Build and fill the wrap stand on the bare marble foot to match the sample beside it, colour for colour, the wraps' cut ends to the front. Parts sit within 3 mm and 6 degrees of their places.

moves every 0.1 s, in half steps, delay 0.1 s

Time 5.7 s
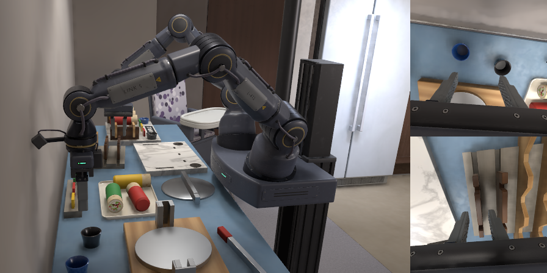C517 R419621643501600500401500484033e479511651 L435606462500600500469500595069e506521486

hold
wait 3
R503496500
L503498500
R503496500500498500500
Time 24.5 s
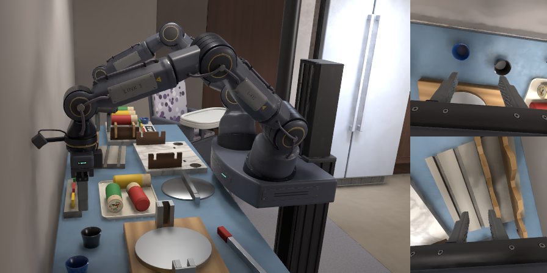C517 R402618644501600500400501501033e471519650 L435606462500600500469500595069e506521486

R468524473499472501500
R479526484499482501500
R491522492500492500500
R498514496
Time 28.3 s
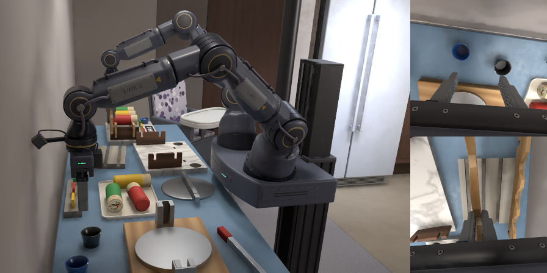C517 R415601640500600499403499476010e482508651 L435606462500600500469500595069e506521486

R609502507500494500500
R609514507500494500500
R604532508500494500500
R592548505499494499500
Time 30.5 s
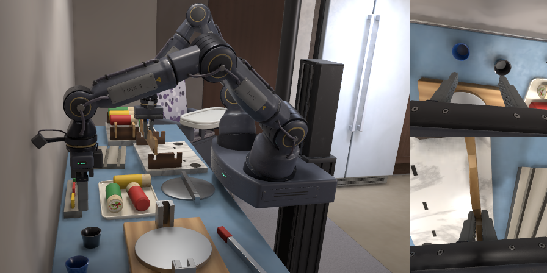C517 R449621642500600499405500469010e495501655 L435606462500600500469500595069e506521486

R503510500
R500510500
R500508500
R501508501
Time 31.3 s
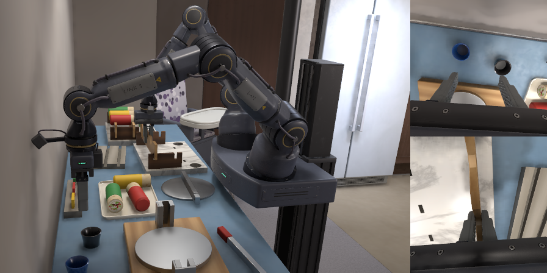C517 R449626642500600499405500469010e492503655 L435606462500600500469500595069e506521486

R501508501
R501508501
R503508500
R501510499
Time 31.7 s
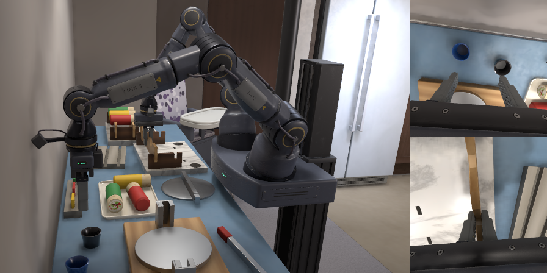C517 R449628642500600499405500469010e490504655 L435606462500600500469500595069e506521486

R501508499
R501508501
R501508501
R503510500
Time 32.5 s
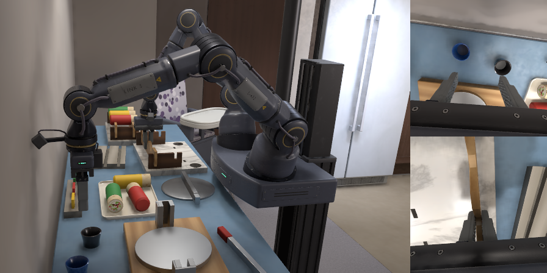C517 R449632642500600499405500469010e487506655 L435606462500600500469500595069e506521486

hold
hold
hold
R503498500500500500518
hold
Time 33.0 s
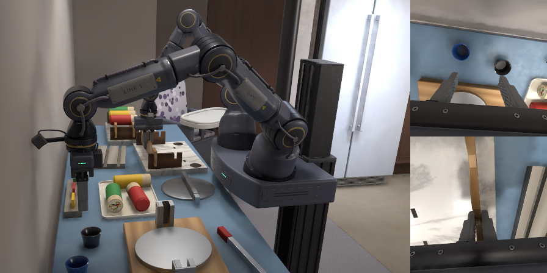C517 R449632642500600499405500469010e487506655 L435606462500600500469500595069e506521486

hold
hold
hold
R501488499
R501472499
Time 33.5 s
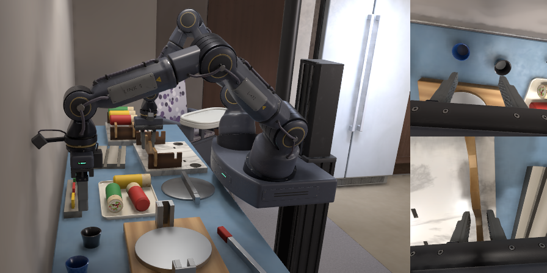C517 R449632642500600499405500469028e487506655 L435606462500600500469500595069e506521486

R500446500
R494428500500500500504
R464428498499502501500
R427444494500504500500
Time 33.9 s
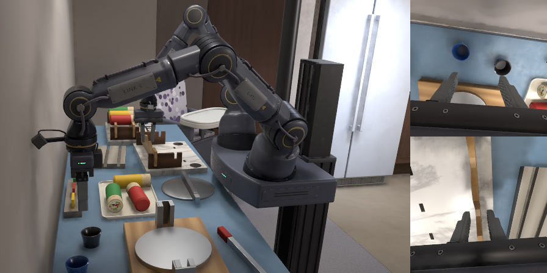C517 R448622642500600500405500469028e494501655 L435606462500600500469500595069e506521486

R399464492500506500500
R388480490500508500500
R386488489500508500500
R386494489500506500500
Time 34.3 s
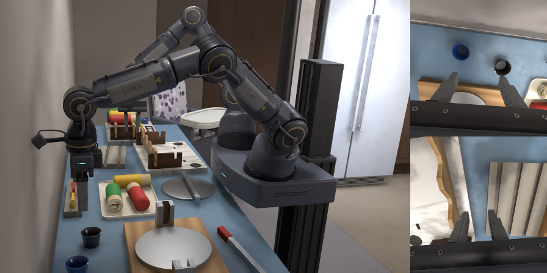C517 R430614640500600499404500473032e488504653 L435606462500600500469500595069e506521486

R388500490500506500500
R388504493500508503500
R385510493500508503500
R389518491501506501500
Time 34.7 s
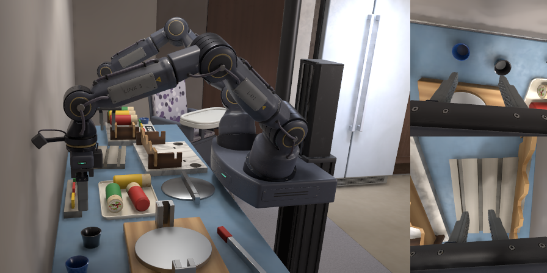C517 R406614638501600499402501478032e473516650 L435606462500600500469500595069e506521486

R403530491501506501500
R425540494500506503500
R453540498
R479532500
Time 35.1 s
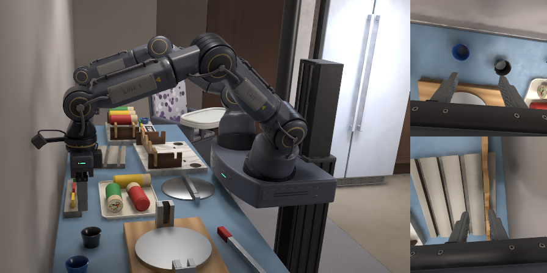C517 R386620637501600499402501482032e459534644 L435606462500600500469500595069e506521486

R494516500
hold
R501500501
hold
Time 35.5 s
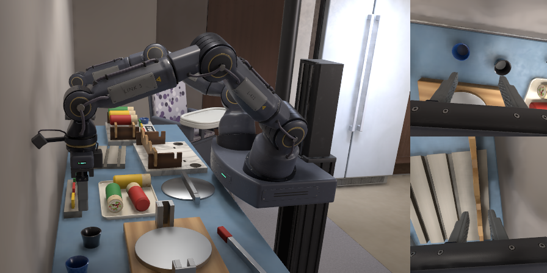C517 R383624637500600499402500483032e457539642 L435606462500600500469500595069e506521486

R503500500
R503512500
R503528500
R503548500
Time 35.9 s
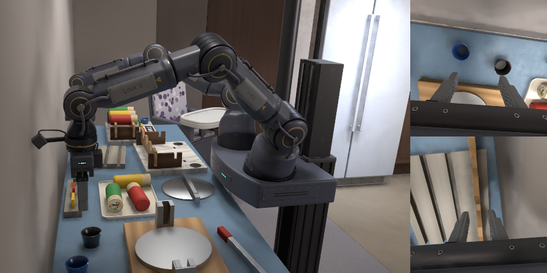C517 R383626637500600499402500483032e457540642 L435606462500600500469500595069e506521486

R503556500
R503556500
R503542500501502501500
R503522500
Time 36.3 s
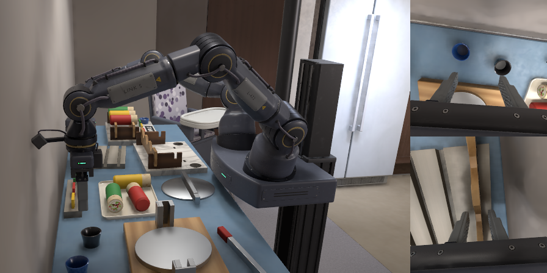C517 R383637636500600499401500483032e455546642 L435606462500600500469500595069e506521486

R503506500500500500500
hold
R503498500500500500468
hold
hold
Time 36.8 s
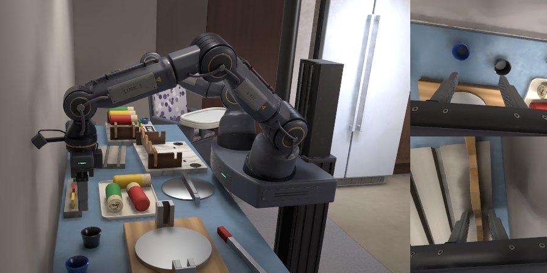C517 R383639637500600500401500483032e454547642 L435606462500600500469500595069e506521486

hold
hold
hold
hold
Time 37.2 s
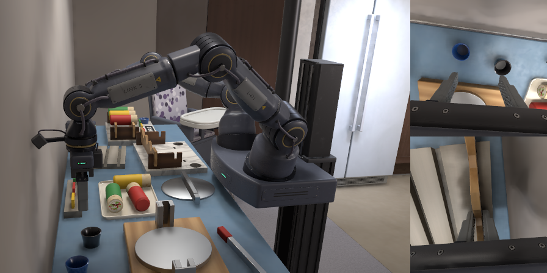C517 R383639636500600500401500483010e454547642 L435606462500600500469500595069e506521486

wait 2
R501486501
R503468500
R506440500500498500500
R511412499
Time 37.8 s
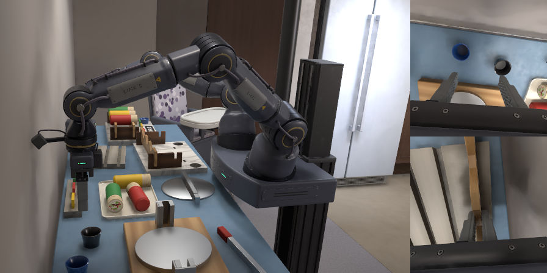C517 R383637637500600500401500483010e455546642 L435606462500600500469500595069e506521486

R523394505500496500500
R538394505500496500500
R556404507500496500500
R573416509500496500500
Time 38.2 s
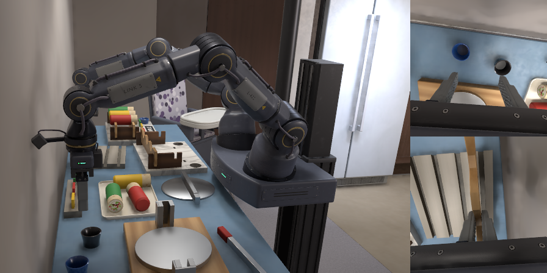C517 R387618637500600500402500481010e461531644 L435606462500600500469500595069e506521486

R588430513500496500500
R601444513499496499500
R608462514499496499500
R611476517500496497500
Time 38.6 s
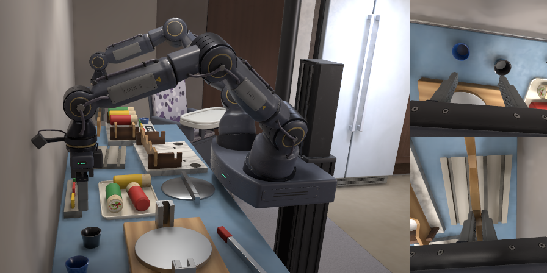C517 R404603639499600500402499478010e476513649 L435606462500600500469500595069e506521486

R614486517501496499500
R613492516500494500500
R615500515
R613504516500496497500
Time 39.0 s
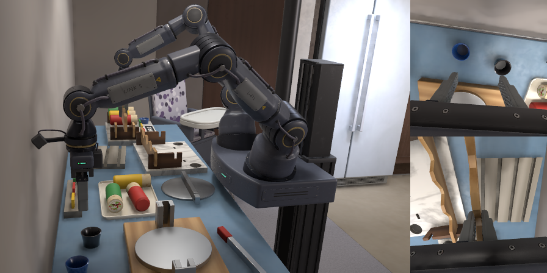C517 R427600642499600500403499475010e494501653 L435606462500600500469500595069e506521486

R613510516500496497500
R611516517500496500500
R607526516500496500500
R601538513500496500500
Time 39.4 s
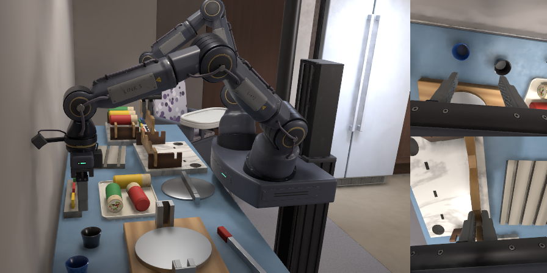C517 R450602645500600500404499472010e510494654 L435606462500600500469500595069e506521486

R580550510500496500500
R557558508
R531550504500498497500
R516536503
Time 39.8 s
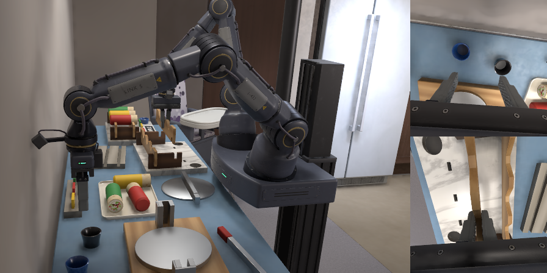C517 R466612648499600500405499470010e516493655 L435606462500600500469500595069e506521486

R506518500
hold
hold
hold
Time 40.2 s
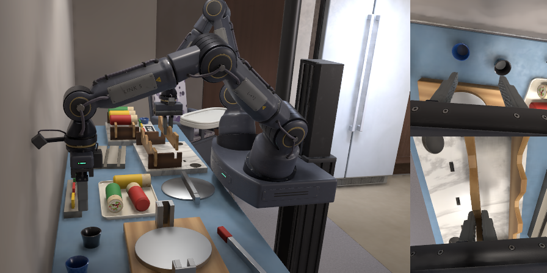C517 R468617648500600500405500469010e512494655 L435606462500600500469500595069e506521486

R501500501
R501504501
R501508501
R503510500
R503510500
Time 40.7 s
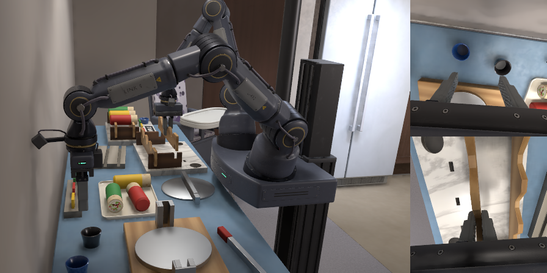C517 R468618648500600500405500469010e511494656 L435606462500600500469500595069e506521486

R503510500
R501510501
R500508500
R500508500
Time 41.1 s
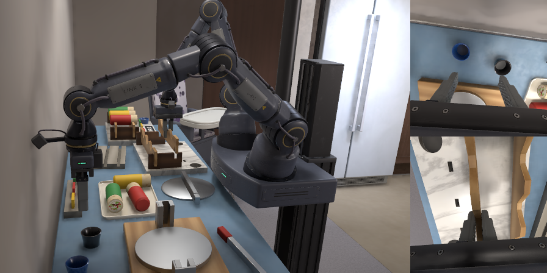C517 R468621648501600500405500469010e508495656 L435606462500600500469500595069e506521486

R501508499
R503510500
R503510500
R503510500
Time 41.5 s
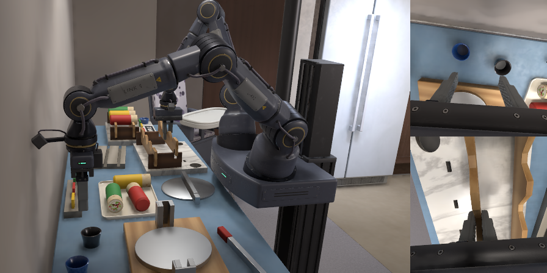C517 R468623648501600500405500469010e506496656 L435606462500600500469500595069e506521486

R503508500
R503510500
R501510501
R501510501
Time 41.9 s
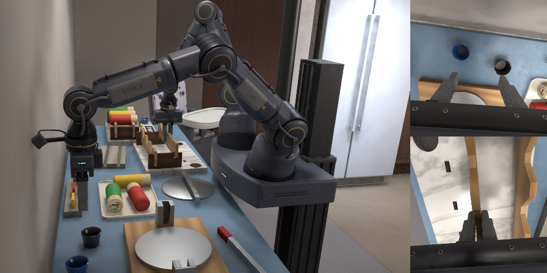C517 R468625648501600500405500469010e503497656 L435606462500600500469500595069e506521486

R501508501
R503508500
R501508499
R501510499
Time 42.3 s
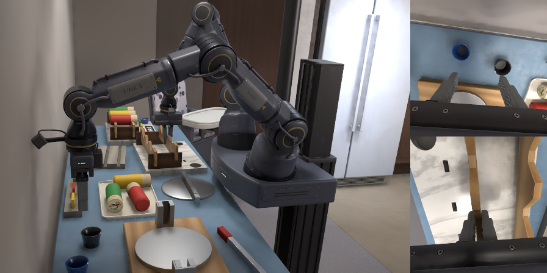C517 R468628648501600500405500469010e501498657 L435606462500600500469500595069e506521486

R501510501
R501510501
R501510501
R503508500
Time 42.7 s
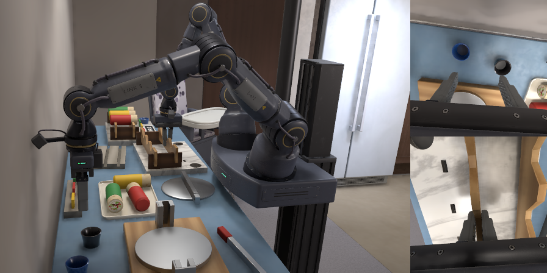C517 R468630648501600500405500469010e498500657 L435606462500600500469500595069e506521486

R503508500
R503508500
hold
hold
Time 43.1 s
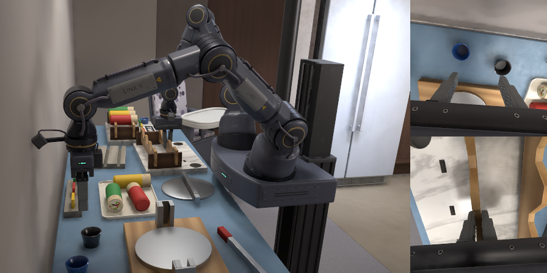C517 R468632648500600500405500469010e496501657 L435606462500600500469500595069e506521486

R503498500
hold
hold
hold
R501498501500500500518
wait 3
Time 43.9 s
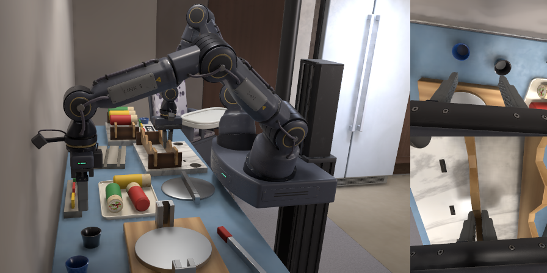C517 R468632648501600500405500469014e496501657 L435606462500600500469500595069e506521486

R501500499
hold
R503496500
R501484501
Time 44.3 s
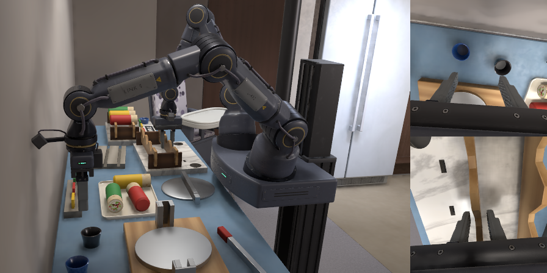C517 R468632648501600500405500469028e496501657 L435606462500600500469500595069e506521486

R501466501
R500438500
R501416499
R501410499
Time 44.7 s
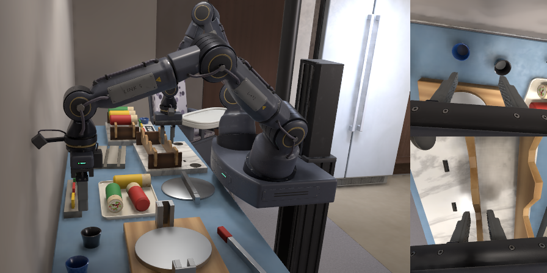C517 R468626648501600500405500469028e503497657 L435606462500600500469500595069e506521486

R503424500
R501446501
R503466500
hold
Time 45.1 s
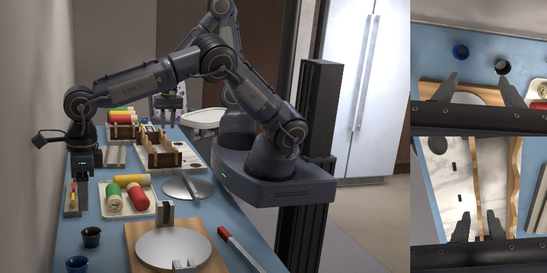C517 R468610648500600500405500469028e519492654 L435606462500600500469500595069e506521486

hold
hold
R501498501
B500501500
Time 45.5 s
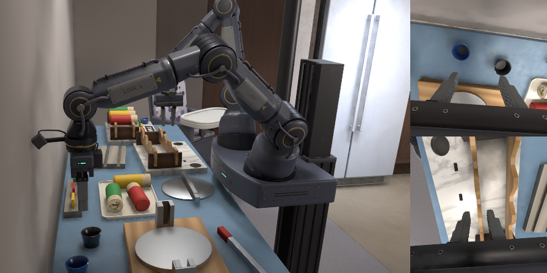C517 R468608648501600500405500469028e520491654 L435606462500600500469500595069e506521486

B500509500
B500523500
B500539500
B500551500
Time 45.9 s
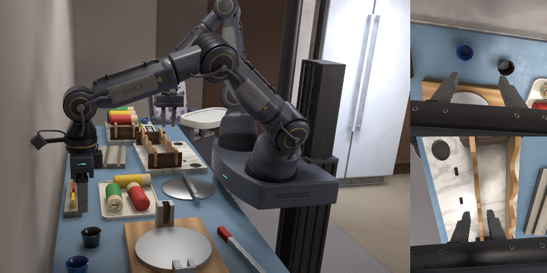C517 R469608643501600499405500469028e522491650 L436605458500600499469501595069e507521482

B500559500
B499560500
R500502506499500501500 B499559500
B500549500
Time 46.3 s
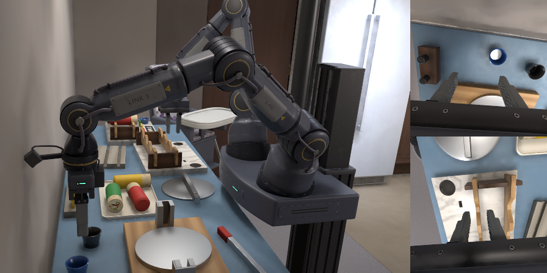C517 R476608619500600500405500469028e528491628 L443606433500600500469500595069e513521460

R500500503 B500538500
R499500504500500500500 B500525500
hold
hold
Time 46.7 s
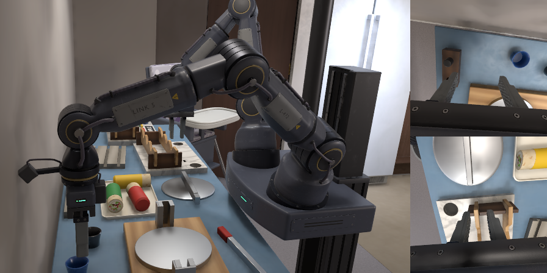C517 R480608605500600500405500469028e533491612 L447606419500600500469500595069e518521444

R500502506
hold
hold
hold
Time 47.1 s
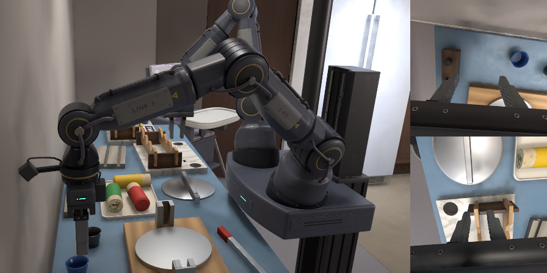C517 R480608606500600500405500469028e533491612 L447606420500600500469500595069e518521444

hold
hold
R490502491
R473504476
R447508455
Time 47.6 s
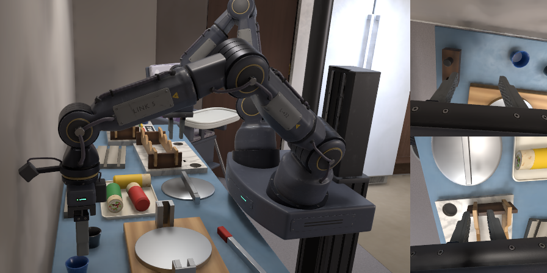C517 R479608604500600500405500469028e532491612 L447606420500600500469500595069e518521443

R426510439500502500500
R414512431
R411514428
R408514425
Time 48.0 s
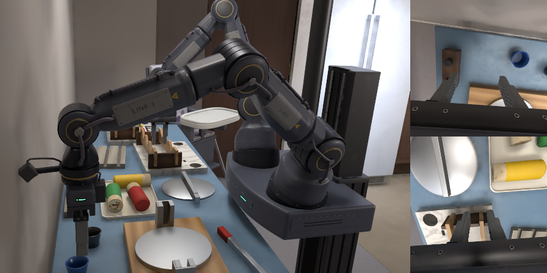C517 R463611592500600500405500470028e517495611 L447606420500600500469500595069e518521443

R410514424499502501500
R411514425
R411514425
R411512428501502501500
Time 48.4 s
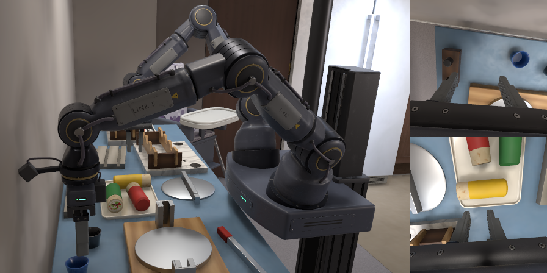C517 R444614576500600500404500471028e499503605 L447606420500600500469500595069e518521443

R408514425
R410516427
R413520426
R411524428499502501500
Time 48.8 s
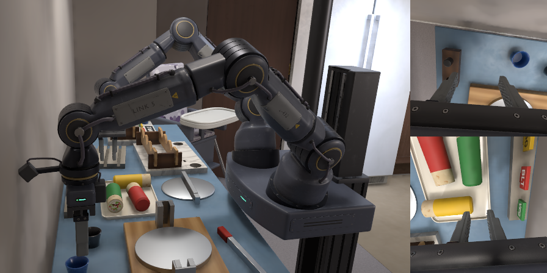C517 R424617561500600500404501472028e483514595 L447606420500600500469500595069e518521443

R413528429
R425534440
R441538452
R463534472
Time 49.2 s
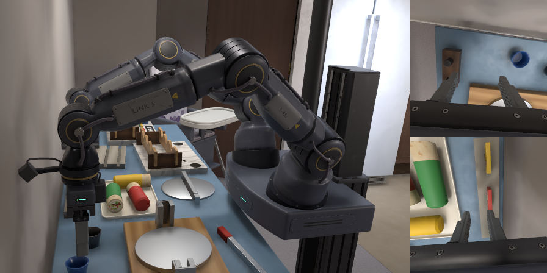C517 R407624547501600500404501473028e471530582 L447606420500600500469500595069e518521443

R481528485
R494514497
hold
hold
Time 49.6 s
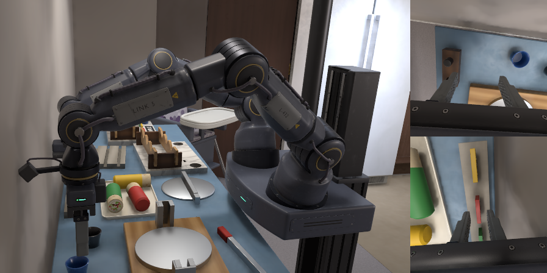C517 R403629544500600500404500473028e467538578 L447606420500600500469500595069e518521443

R503498503500502500500
hold
hold
R503510500
R503522500
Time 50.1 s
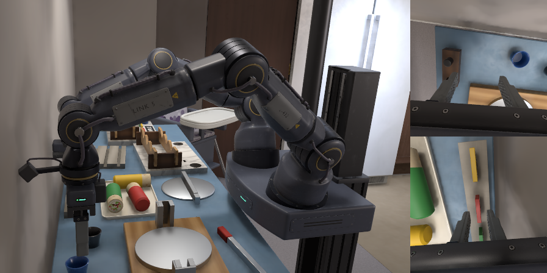C517 R403629544500600500404500473028e467538578 L447606420500600500469500595069e518521443

R503538503
R501542501
R501536501
R503524500
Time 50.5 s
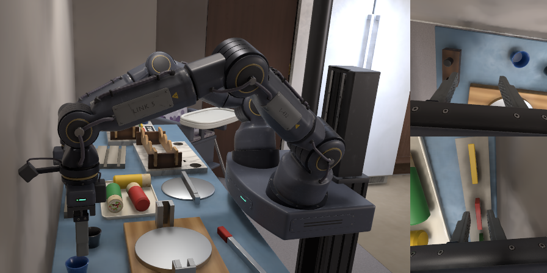C517 R404636544500600500404500473028e466542577 L447606420500600500469500595069e518521443

hold
hold
R501498501
R501500501499500501472
hold
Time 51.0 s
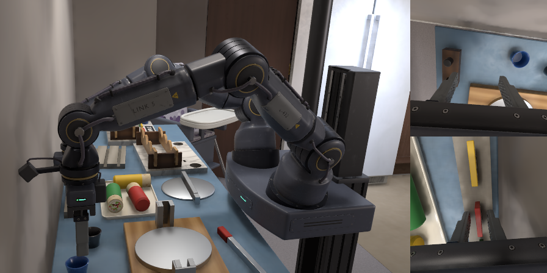C517 R404639544500600500404500473028e465544577 L447606420500600500469500595069e518521443

hold
hold
hold
hold
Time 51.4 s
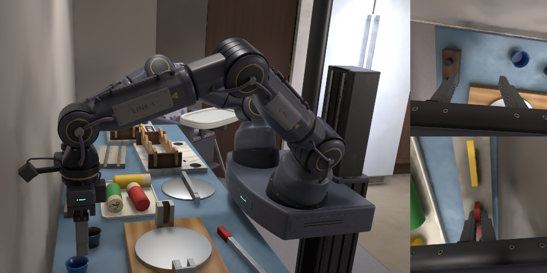C517 R404639544500600499404499473007e465543577 L447606420500600500469500595069e518521443

R501490501
R501474501
R506448503
R510420507500498500500
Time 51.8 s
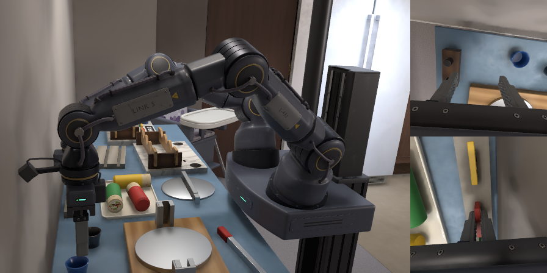C517 R404636544500600499404499473007e466542577 L447606420500600500469500595069e518521443

R521404519
R534398537
R549414553
R561428566
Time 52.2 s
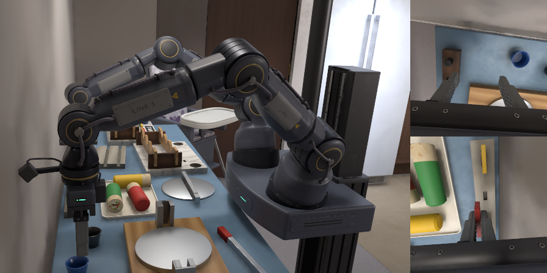C517 R409617549499600499404499472007e471529582 L447606420500600500469500595069e518521443

R572448576501498499500
R578464581
R581476584
R582486585
